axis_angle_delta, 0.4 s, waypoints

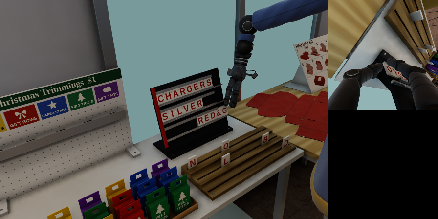R 710 -449 104, -8 45 -89, -42 79 44, 30, tips 0 -12 177, 15 19 178, -15 62 178. Camera 77 490 627, 69 -58 -43, -67 -74 -9

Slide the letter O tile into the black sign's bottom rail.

position: -6.4 4.2 2.3; rotation: -0.63 -0.55 0.55 6.4; thumb: 0.0 0.0 0.1; index: 0.0 0.2 0.0; middle: 0.0 0.0 0.0
